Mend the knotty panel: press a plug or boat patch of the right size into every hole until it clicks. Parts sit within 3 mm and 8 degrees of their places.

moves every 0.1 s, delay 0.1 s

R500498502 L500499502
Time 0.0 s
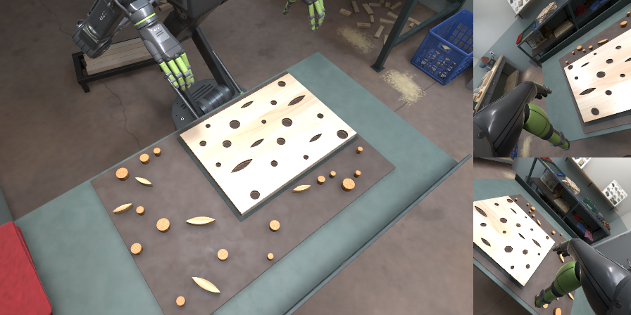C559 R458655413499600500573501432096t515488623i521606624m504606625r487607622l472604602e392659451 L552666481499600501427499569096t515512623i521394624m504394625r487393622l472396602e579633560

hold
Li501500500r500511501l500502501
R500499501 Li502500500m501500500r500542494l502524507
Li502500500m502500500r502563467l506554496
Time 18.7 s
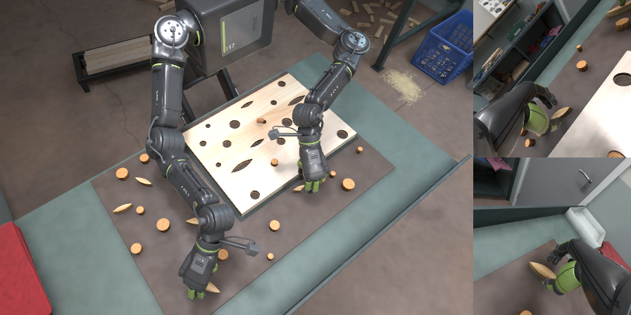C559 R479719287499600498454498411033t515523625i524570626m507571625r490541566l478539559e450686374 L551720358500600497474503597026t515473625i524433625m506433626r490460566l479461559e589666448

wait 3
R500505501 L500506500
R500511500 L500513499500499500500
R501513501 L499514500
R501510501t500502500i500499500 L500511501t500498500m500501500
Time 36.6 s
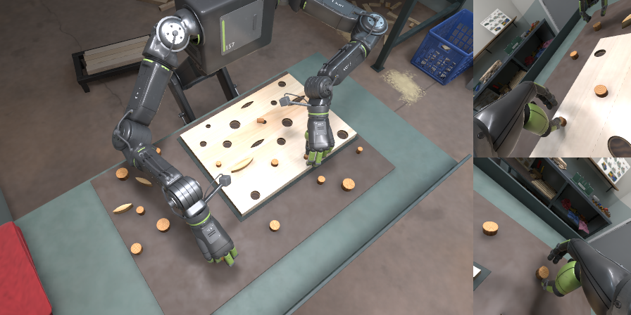C559 R490717308503600498559496419040t515520624i524574625m507574625r490540566l478539560e425690381 L558718380499599490491510599024t514473624i524434626m507434625r490459564l478460558e607666468

L501517502t501499501
R501501499 L502517502r500501501
L504516502l500501501
Lt503500502
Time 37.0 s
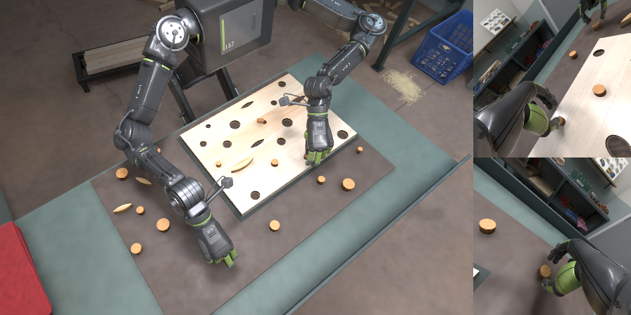C559 R490718308502600498558497419040t515520624i524574625m507574625r490540566l478539560e425690381 L558718381499600490491509599023t514472624i524434626m507434625r490460566l479461559e607666468

hold
L503517501
L503517501t502501501
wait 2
R502500498
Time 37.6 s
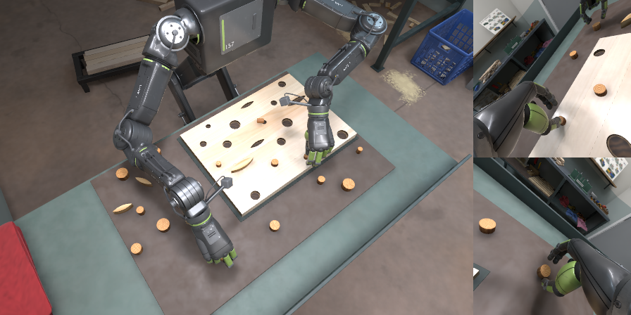C559 R489718307502600498558497419040t515520624i524574625m507574625r490540566l478539560e425690381 L558718380499600490491509599023t515472625i524434626m507434625r490460566l478461560e607666468

R503501497 Lt502501501
Lt502502501
hold
hold
L502506501
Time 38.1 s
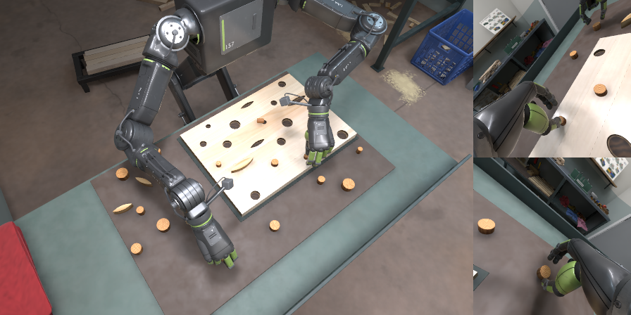C559 R490719307502600498558497419040t515520624i524574625m507574625r490540566l478539560e426690381 L558718380499600490491509599023t515472625i524434626m507434625r490460566l478461560e607666468

L502496500500499499500t501502500
L504491494499498499500
L507489489500496500500t500505500i500496500m500496500e497492493
L512492484501495500500t499504500e494492489
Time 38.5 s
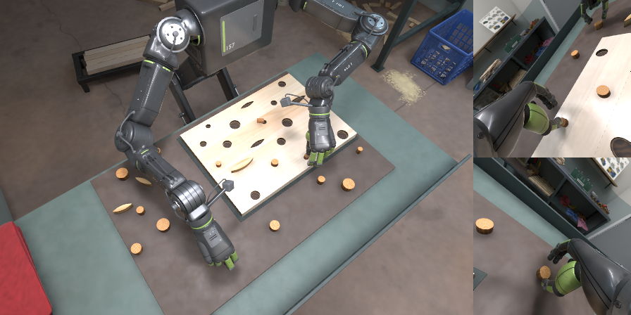C559 R490719306502600498558497419040t515520624i524574625m507574625r490540566l478539560e426690381 L559716378500600492489508599025t516474625i524433625m507434625r490460566l478461560e606664466

L515495479501495500500e491495486
L515497479501495500500
L512500483502495500500
L509505489502494500500
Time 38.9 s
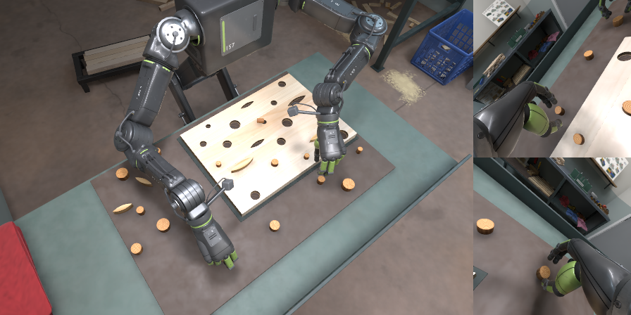C559 R490719306502600498558497419040t515520624i524574625m507574625r490540566l478539560e425690381 L565715369500600494481505598032t515477625i524430626m507430625r490460566l478461560e602662460

L506508493501494500500
L503511497501496501500
L501511500501497501500
L500507501
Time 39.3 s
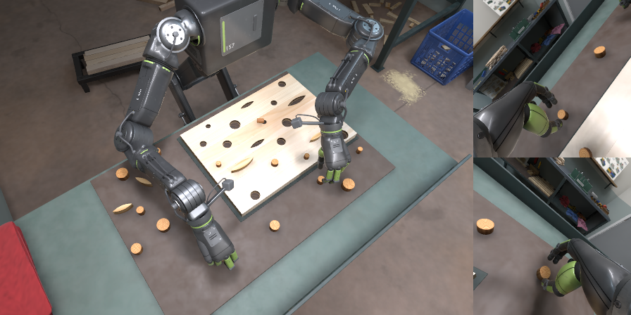C559 R490719306502600498558497419040t515520624i524574625m507574625r490540566l478539560e425690381 L567719366499600497474502596033t515477625i524430626m507430625r490460566l478461560e600665458

hold
hold
hold
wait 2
R499498503
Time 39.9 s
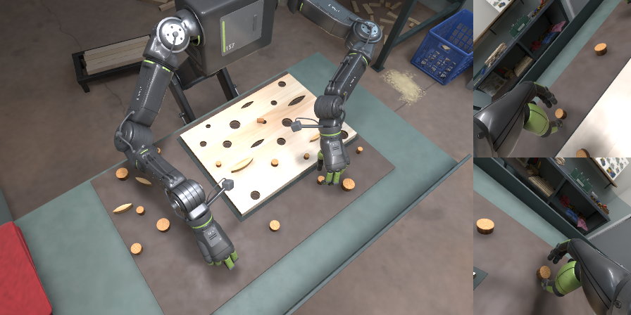C559 R490719306502600498558497419040t515520624i524574625m507574625r490540566l478539560e425690381 L567720366499600498473502596033t515477625i524430626m507430625r490460566l478461560e600665458

R499497504
hold
hold
hold
R500505501500500499500 L501505501500500499500
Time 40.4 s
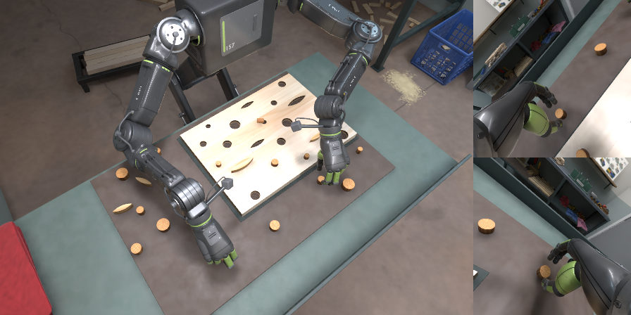C559 R490718307502600498558497419040t515520624i524574625m507574625r490540566l478539560e425690381 L567720366499600497473502596033t515477625i524430626m507430625r490460566l478461560e600665458

R499511501 L501511501
R499512501 L500513501
R500509501t500501500 L500510501t500496500i500501500m500501500
R500507502t500509499i499497500m500497500l500500499 L500507501t500492498i500503499m500503499r500500499l500500499
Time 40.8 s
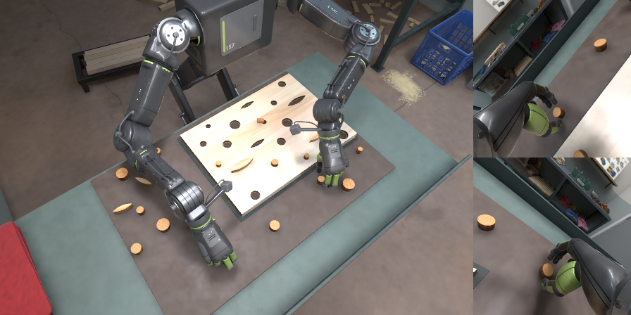C559 R490723307503600498558497419040t515520624i524574625m507574625r490540566l478539560e424692383 L567725366500600498473502596032t515477625i524430626m507430625r490460566l478461560e599668458

R500504502t500506500i500496500m500496500l501500500 L501504501t500493500i500505500m500505500r500499500l501500500
R500501501t500504500i500496500m500496500 L501502502499500500500t500495500i500505500m500505500
R500500501t500502500i500496500m500496500 L500501502i500504500m500504500r500500501
Ri500496500m500496500 L500499501t500495498i499503499m500503499
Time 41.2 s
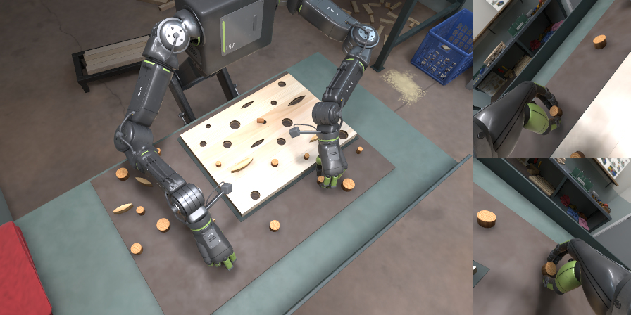C559 R490725307503600498558497419028t515526624i524569625m507570625r490540566l479539560e424693383 L568727366500600497473503596019t515470625i524435625m507436625r490459566l479461560e599669458

R500497501t500501500i500501500m500500501 L500497501t501484495i499508498m499507497r500500497l500500498
R500492501t501513497i499495499m500495499r500500499l500500499 L500493501t502475490i498512496m499511495l500500497
R500487502t502527490i498488496m499488495r500500497l500500497 L500488502i498512496m499511495r500500497e501492499
R501479503500499500500t503533486i498482495m499483493 L500480503t503478492m500510496r500500497l501499497e503486500
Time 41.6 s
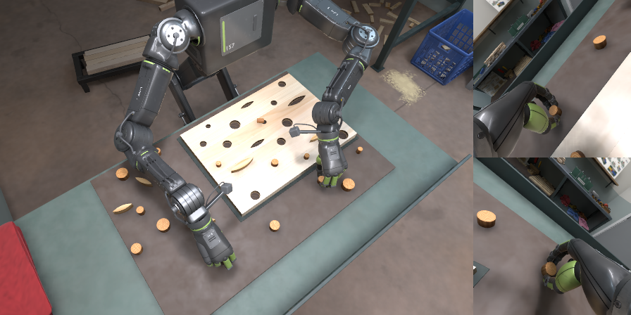C559 R489723307503600498558497419022t516530623i523568625m506568625r490540564l479539558e424692383 L568725366500600497473503596014t515466623i524436625m506437624r490460563l479461557e599667458

R503473506500497500500t503528488i499484495m499485493r500500497l501500497 L501475507t503480492r500500497
R507474514500495500500t502526490i499485496m500485494r500500497 L502475516t502481493m500509496r500500497l501499498
R511478524500494500500t502523491i498487496m500487495l501501498 L503478527t502483494i499510497m500508497r500500497l500500498
R517485535500494500500t501519494i498490498m500490497r500500497l500500498 L504485539t501485495i499509497m500507497l500500498
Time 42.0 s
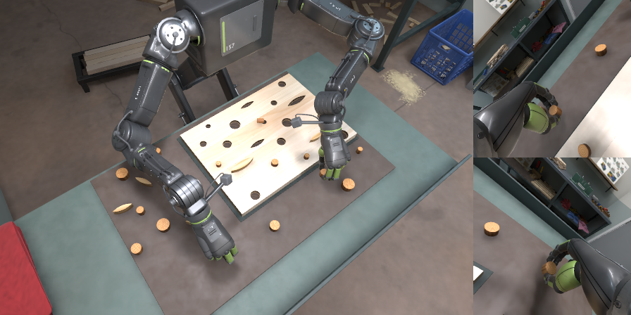C559 R492714311503600498563496422021t515531624i524567625m506567625r490540561l479539555e423689381 L568716370501600497473503596015t515466623i523436625m506438624r490460560l479460554e604662463

R521492542500495500500t501515495i499492498m499492497l500500498 L505492548t501486496m500507498r500499497l500500498
R522496545501495500500t501512497i499493499m500494498r500501497l500500498 L506496552t501487496i499508498m499506498l500499498
R523497546501494500500t500509498i499494499m500495499l500501498 L506498553i499507498e519496539
R523498546500494500500t500508498i499495499 L506499552t501488496i499506498m500505498r499499499
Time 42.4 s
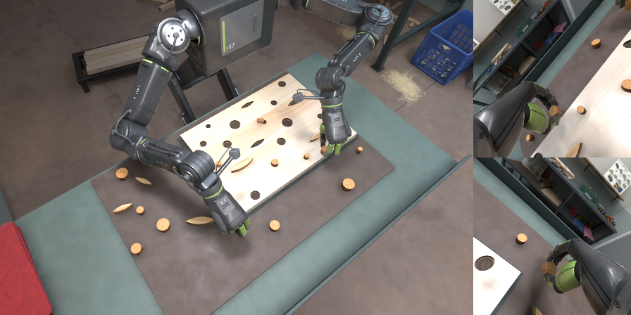C559 R501711329503600498569497427023t515530624i524567625m506568625r491540558l479540553e422692383 L571712391500600496473504596015t515467624i524436625m506438625r491459557l479460552e614661479

R522499545500494500500t500508498i499496499m500496499r499501499l500501499 L506500551t501489496m500504498l500499499
R522499545501494500500t501507499i500497499l500501499 L505501552t501490497r499498499
R523498546501495500500t501506499m500497499r500501499 L505501552t501489496
R523498546500495500500r500502499 L505501544t502485495i498508498m500506498
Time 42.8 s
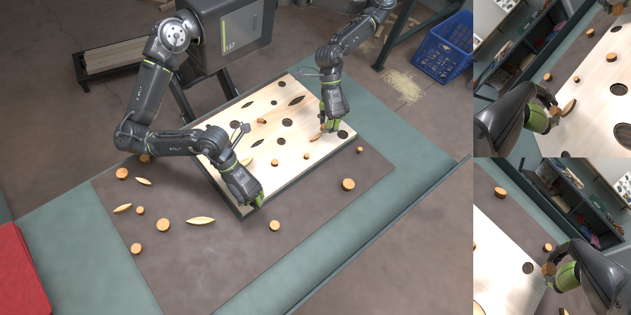C559 R512710351503600498575497434024t515529624i524567625m506568625r490542557l478541551e425695384 L574712416501600496473504596015t515467624i524436625m506438624r490457556l478458551e619661499

R523499545500494500500t500506498r500501500 L504501535t502483494i498509497m500507497
R522499545500494500500t500505498i499498499l500500501 L503504525t502482494i498510497m500508497
R521499544500494500500m500498499 L501508515
R522500545500494500500t501508498i499496499m500496498 L500510508t502481494i499511497m500508497
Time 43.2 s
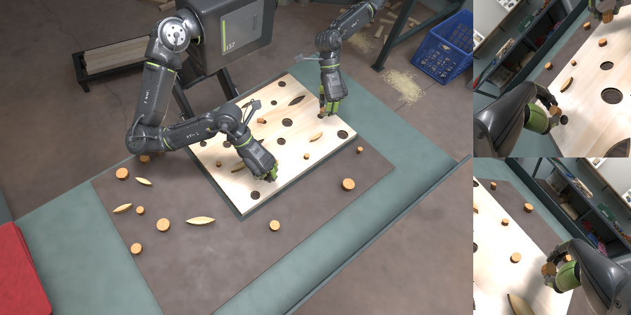C559 R521710368503600498580496440024t515528624i524567625m506568625r490542557l478541552e434700385 L575714427500600496473504596015t515467623i523436625m506438624r490457556l478458551e620661511

R522500545500494501500t501514496i499493498m500494497 L500510504e500501503
R522500545500494501500t502522493i499489497m499490496 L500506502501500500500t502483494
R521500544501494500500t502524492i499489497m499489496l501500499 Lt502485495i498509497m500507497
R518500538501495500500i499488497 Lt501488496i498507498m500506498
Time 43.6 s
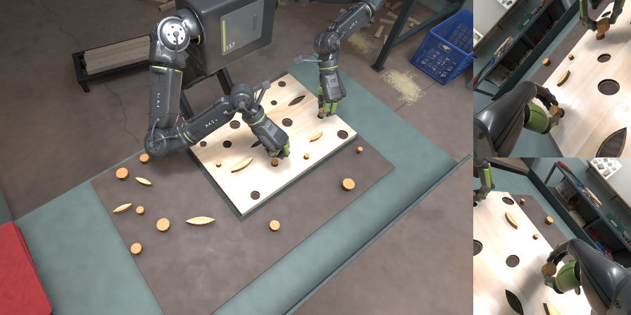C559 R531711388502600498585497448022t515530624i524567625m506567624r490542557l478541552e449705386 L576717428500600497473502596014t515467624i524437625m506438624r490457556l478458551e620662511

R514500531500495500500r500501499 Lt501489497m500505499
R509504521500494500500t502521493i498489497m500490497 Lt501490497i499506498m500504499
R505508513500494500500t502519494i498491497m500491497 Lt501491497
R502510507500496500500t501516495i499492498m500493498 Lt501492498i499505499m500503499
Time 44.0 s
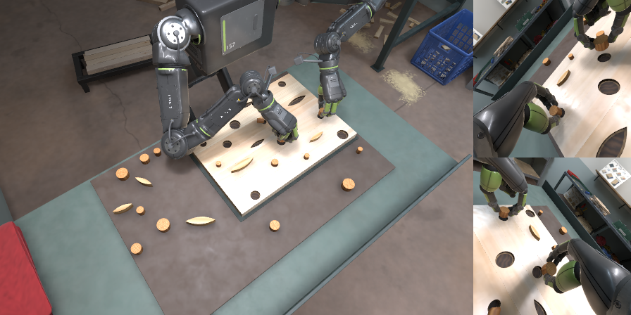C559 R537712399502600498589497455022t515530624i524567625m506567625r490543556l479541551e455707388 L576717428500600498473502596015t515467624i524436625m506438625r490457556l478458551e620662511

R500510503500497499500t501514496i499493498m500494498
R499506501t501513496
Rt501512497i499494499
Rt501511497m500495499 Lt501493498
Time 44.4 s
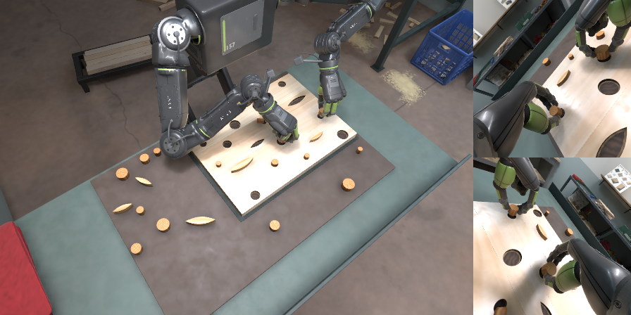C559 R538716401503600498591497458022t515529624i523567625m506567625r490543556l479541551e453708389 L576717428500600498473502596016t515468624i524436625m506438625r490457556l478458551e620662511

Lt501494499i499504499m500502499
Lt501495499
Rt501510497i499495498m500495498 Lr500500501l500500501
Rt501509498i499495499 Lt501495499i499503499m500501500
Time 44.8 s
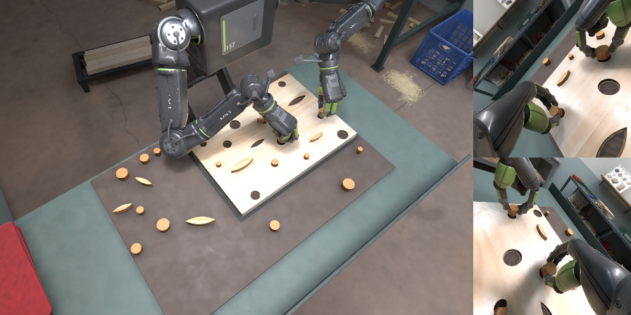C559 R538716401503600498591497458023t515529624i523567625m506567625r490543556l479541551e453708389 L576717428500600498473502596016t515468624i524436625m506438625r490457556l478458551e620662511

Rm500496499 Lt500496499
Rt501512497i499494499m500495499 Lr500501501l501501501
Rm500495498 Li500503499m500501499r500501502l501501502
R498499500i500493498m500494498 L498499500
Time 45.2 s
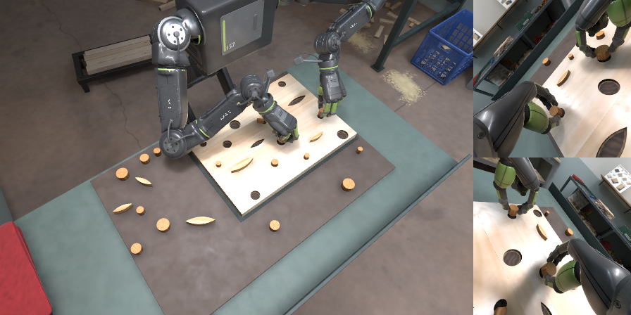C559 R538716401503600498591497458023t515529624i523567625m506567625r490543556l479541551e453708389 L576717428500600498473502596017t515469624i523436625m506437625r490458558l478459552e620662511

Rt500511497 L498499499
Rt500510498i499494499m500495499 Lt501494498i499504499m500502499
R499500500 Lt501492498m500503499r500499499l500500499
Ri499495499 Lt501491497i499505498r500499498l500499498
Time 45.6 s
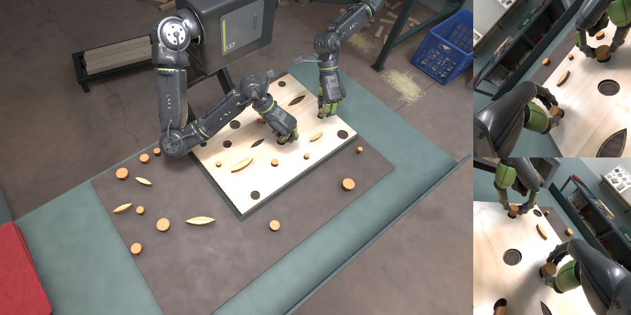C559 R538716401503600498591497458023t515529624i523567625m506567626r490543556l479541551e453708389 L575717428500600498473502596016t515468624i524436625m506437625r490458559l478459553e620662511

R499499500t501508498i500496499m500497499 Lt501489497i499507498m500504499
R499500500t500505499i500497499m500498499r500499501l500500501 Lr500500498
R498504500t500504499i500498499m500499499r500499502l500500502 Lt501487496i499508498m500506498
R497506500501500499500t500503499r500499503l500499503 Lm500505498
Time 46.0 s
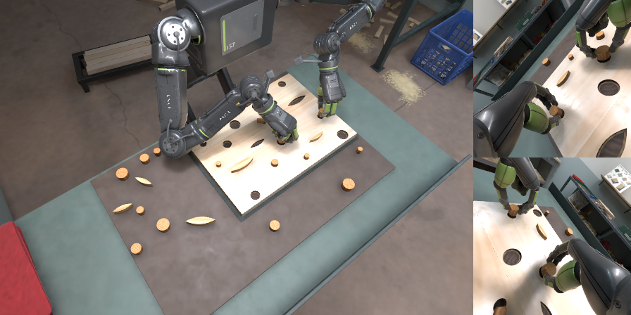C559 R538717400503600498591497458024t515528624i524567625m506568625r490542557l478541552e452709389 L576717428500600498473502596015t515467624i524436625m506438625r490457556l478458551e620662511

R499505499i500499500r500499503l501499503 Lt501488496i499507498
R500504498t501506498i499497499m500497499 Lt501490497m500504498
R499505500t501511498i499495499m500495499l501500500 Li499506498
R499504500t500505499i500498499m500498499r500500499l500500499 Lm500503499
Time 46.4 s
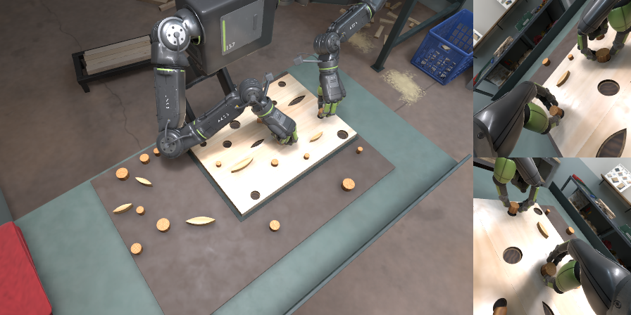C559 R537720400504600499591496458023t515528624i524567625m506567625r490541560l479540555e450710390 L575717428500600497473502596015t515468624i524437625m506438624r490457556l478458551e620662511

R499503500t499500500i500501500m500501500
Rt500497500i500503500m500503500 L499501500500500501500
R499500500t500495500i500504500m500505500 L498503501500500502500t502489496i498507498m500505498
R500493500499500499500t500492500i500505500m500505500r500500502l500500502 L499504501
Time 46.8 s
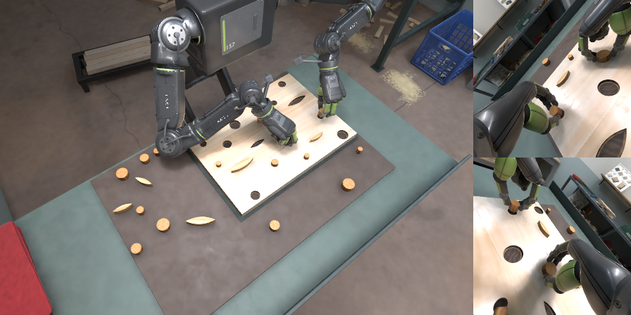C559 R538720400504600499591496458028t515527624i524570625m506570625r490541559l479540554e449710390 L575718428499600498473502596015t515467624i524436625m507438625r490457556l478458551e620662511

R500482500498500498500t499492500i500503500m500503500r500500503l500499502 L500504500500500501500
R505481498498500497500t500496500r500500503l501498503 L500503500t501485496i499509498m499506498
R514491494498500497500t500499500r499500503l501499503 L500504500t502482494i499510497m499507497
R515501492498500497500t500501500l500500502 L499504500t501491498i499505499m500504499
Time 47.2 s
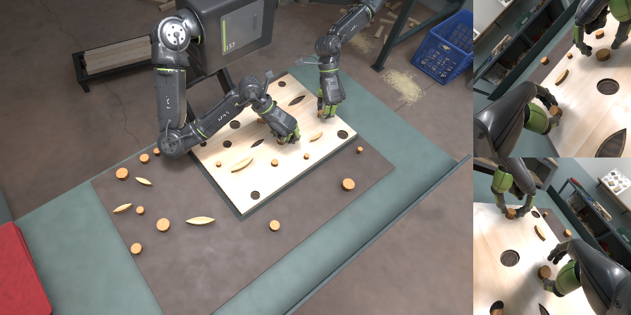C559 R540715399507600497591492458038t515520624i524573625m506573625r490541562l479539557e453708389 L575720428498600498473502596015t516467624i524436625m506438624r490457556l478458551e620663511

R507509496r500500502l500500502 L499502501t500501500i499500500m501500500
R501513500r500500502 Lt500503500i500498500m501498500
R499516501l500500501 Lt500504500i500496500m500495500
R499517500r500499501 L499493499499500499500m500496500
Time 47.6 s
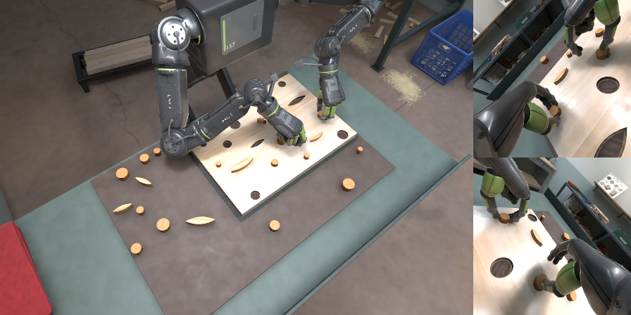C559 R543716397509599495590490459037t514520623i524573625m506573625r490541565l479539559e453709390 L575721428498600497473502596021t515470624i524434625m507435625r490457556l478458551e620664512

R498517499r500499501 L500484497497500498500
R499510498t502500502e493501500 L503484492496500498500t500502500m500499500r500501501l500501501
R499499498t502499502 L506493485496500498500t500503500m500498500r500501504l500500503
R496493495500503500500t502498502 L506502484497500498500i500499500l500501504
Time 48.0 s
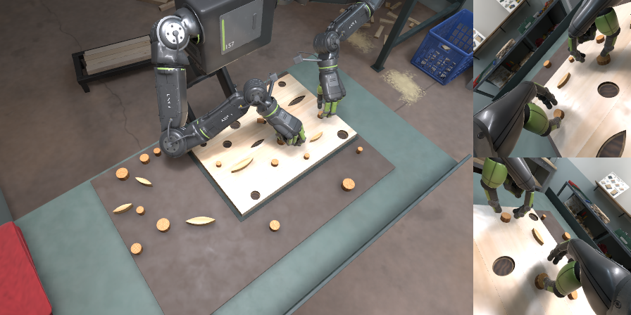C559 R543716397508600496591491459036t515522624i524573625m506573625r490540566l478539559e454708389 L576716426500600493473507596025t515473624i524432625m507433625r490458557l478459552e620663511

R489491489500507499500 L502509492r500501507l501503504
R477492480500510499500t500504499i500499500m500499499 L498511499t500501500l501502503
R467495472500512500500t500511498i499496500m500495499r500500498l501501499 L497514502t500501501r500501504l501501504
R463498466500514501500t499505499i500499500m500499500r500500499l501500500 L499516501l501500502
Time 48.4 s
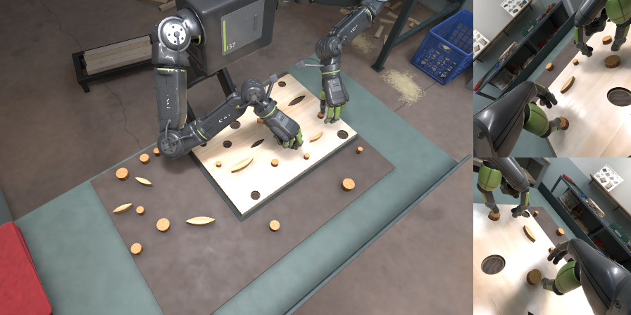C559 R534713389507600495584491446031t516525624i524571625m506571624r490540566l479539559e446706387 L577718422502599490474510596026t514472623i524431625m507431625r490460565l479461558e620664509

R463499463500514501500t500507499i500497500m500497500r500500499l500500499 L501515501t501504502
R464499462500514501500t500495501i500501501m500501501r500500501l500500501 L502509501t502505502l500500501
R464499462501514501500t500494501 L502498501t503507503
R464499463501514500500i500501500 L502492494t503507502e502493497
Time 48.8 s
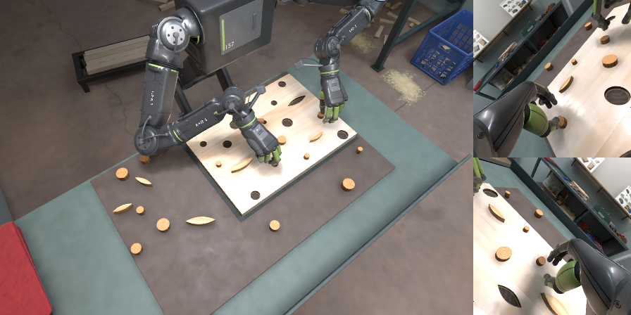C559 R519713375505600494572492431029t515527624i523571626m506570625r490540565l479539559e429702388 L577718423501600491473509596026t514472624i524431625m507431625r490460565l479461559e620664509

R463499465500514500500 L503490484t502505501
R461498465500514501500 L504491472500500500500t500508499i500491500m500490500
R461498465501514501500 L507494459t499507499r500500501
R463499465501514501500 L510496451501500500500i500493500
